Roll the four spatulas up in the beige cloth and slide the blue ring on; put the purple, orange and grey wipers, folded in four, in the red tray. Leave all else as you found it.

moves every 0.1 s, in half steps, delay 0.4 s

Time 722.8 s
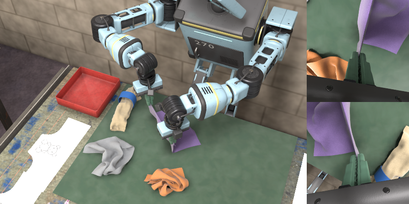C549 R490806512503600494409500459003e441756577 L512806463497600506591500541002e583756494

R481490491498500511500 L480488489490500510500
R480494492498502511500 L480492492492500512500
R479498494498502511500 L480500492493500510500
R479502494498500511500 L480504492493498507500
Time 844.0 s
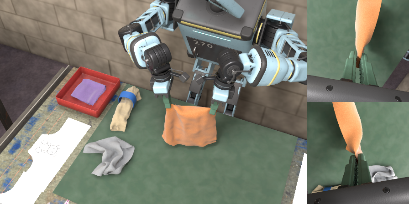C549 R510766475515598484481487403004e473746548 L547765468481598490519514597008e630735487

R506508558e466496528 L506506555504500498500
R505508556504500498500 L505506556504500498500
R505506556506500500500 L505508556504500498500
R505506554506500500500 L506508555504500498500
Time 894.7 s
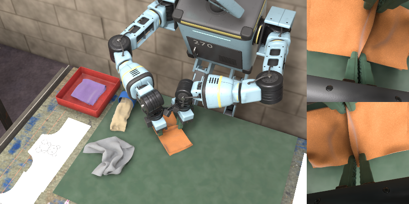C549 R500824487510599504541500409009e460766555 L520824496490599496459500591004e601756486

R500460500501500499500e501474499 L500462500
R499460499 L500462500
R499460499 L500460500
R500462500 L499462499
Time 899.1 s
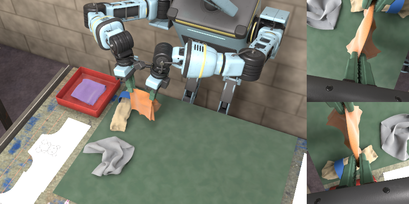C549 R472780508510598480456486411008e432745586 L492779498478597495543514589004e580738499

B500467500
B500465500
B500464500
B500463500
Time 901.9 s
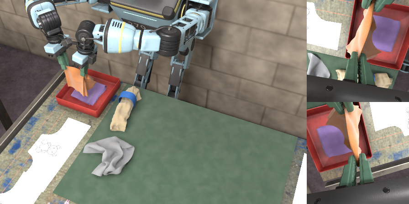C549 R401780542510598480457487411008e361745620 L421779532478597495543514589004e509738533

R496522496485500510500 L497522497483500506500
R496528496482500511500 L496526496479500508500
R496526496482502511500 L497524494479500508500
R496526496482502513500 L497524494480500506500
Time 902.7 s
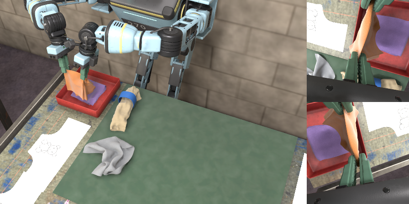C549 R400785541503595468457472414008e359748623 L420785531473595481541529586004e511739532

R496524496483500512500 L497524494482498508500e497494503
R496524496482500513500 L497524497480500506500
R494524497482502511500 L497524497480500506500
R496524499485502508500 L499526499483500506500
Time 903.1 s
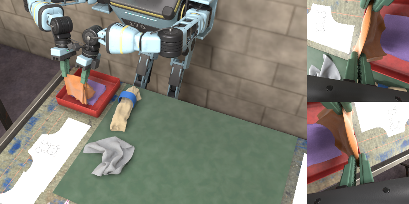C549 R399791540494589455460457419008e357751626 L419790530468589467539544581004e512739531

R500524500489500506500 L500524500487500505500
R501524501492500506500e496508507 L503524500490500505500
R499524501492500506500 L501522501490500505500
R499524501490500505500 L501524501490500505500
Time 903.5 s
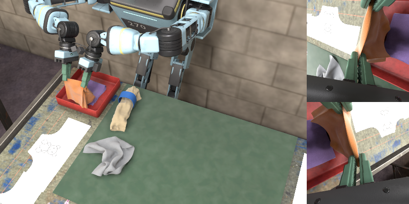C549 R399796539487581443464443426008e355755629 L418795529464581454536557574004e511739532

R500524503492500503500 L503524503492500503500
R505516510 L506516508
R506510517 L510510515500500500500
R509508520503500500500 L511506518
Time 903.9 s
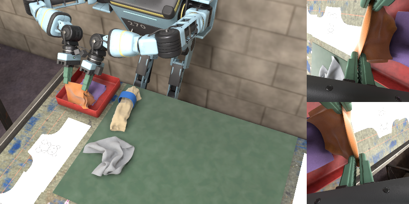C549 R399800539483576438467436431008e355758630 L418800529461576448534564569004e510740532

R509508520 L511506518501500499500
R506506520503500500500 L509508517503500497500
R506506520504500498500 L508508518
R508506518 L509506520503498500500
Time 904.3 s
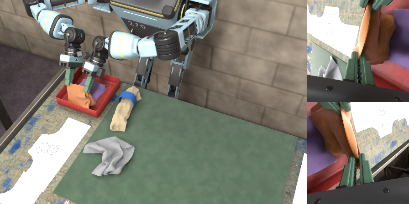C549 R399805540482573434468432434008e354761632 L419804531460573445532568566004e509742531

R508506518503502500500 L511506518503498500500
R509508520 L511508518503500497500
R509508517501500499500 L509508517e497496503
R503504511501500499500e497496503 L506504511e497492500
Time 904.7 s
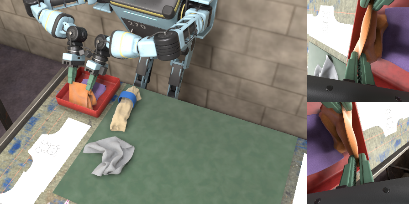C549 R402807545483575436468434432008e354761633 L421806536460574446533566567004e509743531

hold
L501496499500500500500
hold
hold
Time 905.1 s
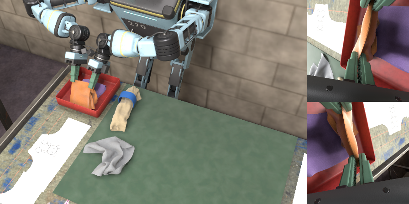C549 R403808549483575437467435432008e354763634 L423807539461576448533564569003e509743532

R499486499506500497500 L500486497506500497500
R499470499511500494500 L500470497510500495500
R500464497514500494500 L500464497511500494500
R500464497513500495500 L500464497511500494500
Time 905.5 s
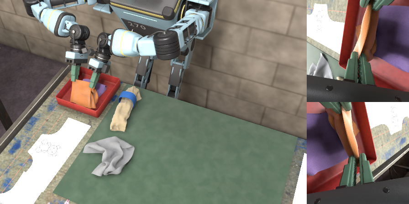C549 R404808550483576437467436431008e353761634 L423808540461576448534564569004e509743532

R499464499513500495500 L498464496513500495500
R497464497514500494500 L498464496514500494500
R498464496512500493500 L500464497512500493500
R500464497511500494500 L500464497511500494500
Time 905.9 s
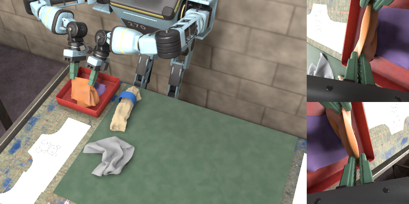C549 R404803549486580442464441427008e354758633 L423803540463580453536559573003e510740531

R499466499513500495500 L499466499511500494500
R499466499511498494500e507476493 L500464497511500494500e502486504
R500470497509498487500 L500464497511498491500e497480509
R504474496506496481500 L501464496511498488500
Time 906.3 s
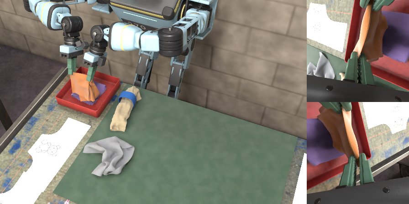C549 R403795549490586450462451422008e355753631 L423795539467586461538550578003e512738531

R503476494505494480500 L501464496511498488500
R504478493506494479500 L503464494511498488500
R505478494506496479500 L504464496510498490500
R505476494505494480500 L504464496510498490500
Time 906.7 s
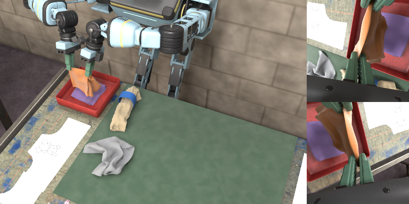C549 R403789548494590457460458418008e356749630 L423788539471590468540542582003e512735532

R504476496505494480500 L503464494511498488500
R504478496506496479500 L503464494511498488500
R505490494502496480500 L504476496507498490500
R508502494498496482500 L504488498501498490500
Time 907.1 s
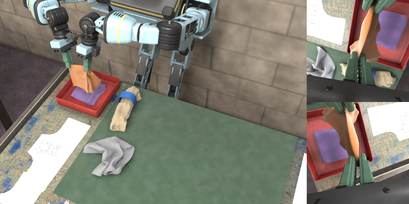C549 R405783547512592462457471414008e356749631 L424779538481595476542530586003e510732535

R510508495495498482500 L504494498500500489500
R510506495494498480500 L503492497500500489500
R510506495495496482500 L501494499501498490500
R507508496495496482500 L503494500501498490500
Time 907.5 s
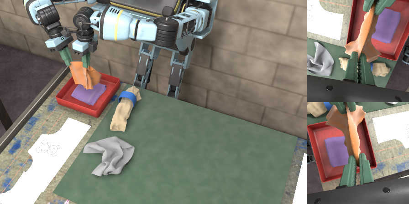C549 R406779546528590466457480412008e355751630 L425772537489598483543520588003e507731537

R508506494497498480500 L504494498501498490500
R510506495497498480500 L504494498500498492500
R510508495495498482500 L503494497498500490500
R508506497495498482500e495518514 L501492499500500489500
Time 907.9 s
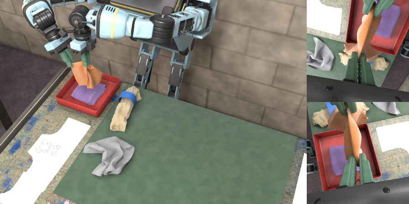C549 R408780545541584464457483411008e354755632 L425770537497599483543517589003e503730540

R508506497495496482500e496514510 L503492500501498490500e484492518
R507506496495496482500 L503492500500498492500
R508504494497498480500 L504494498500500494500
R508506497497498480500 L501500499
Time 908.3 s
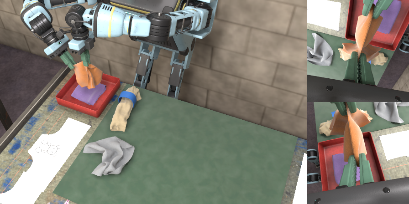C549 R410781544553576463456487411008e353760634 L426769536503598483543514589003e500729543

R504504498
hold
R500502500500500500500
hold
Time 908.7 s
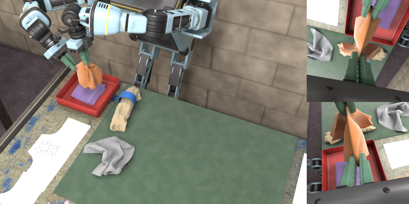C549 R412783543565565461456491411008e353764636 L426768536511598483544511589003e497728546

hold
hold
hold
hold
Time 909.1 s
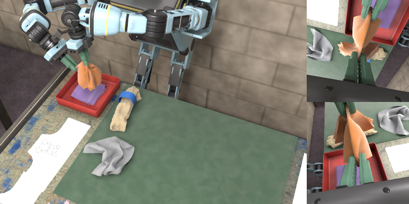C549 R413783542569561461456492410008e353766636 L426768536511598483544510589003e497728546

hold
hold
hold
R500500500
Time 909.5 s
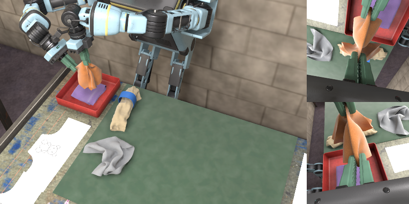C549 R413783542569561461456492410008e353766636 L426768536511598483544510589003e497728546

hold
hold
hold
hold
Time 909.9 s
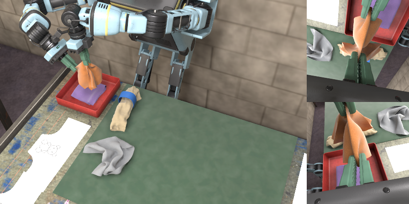C549 R413783542569561461456492410008e353766636 L426768536511598483544510589003e497728546

hold
hold
hold
hold
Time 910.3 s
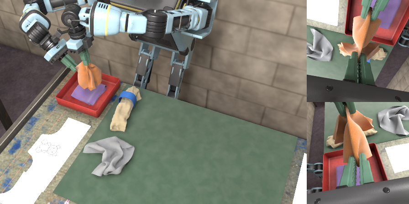C549 R413783542569561461456492410008e353766636 L426768536511598483544510589003e497728546

hold
hold
R501502499497500497514 L500498500501500501500
R504504498497500494525 L500498500503500503500
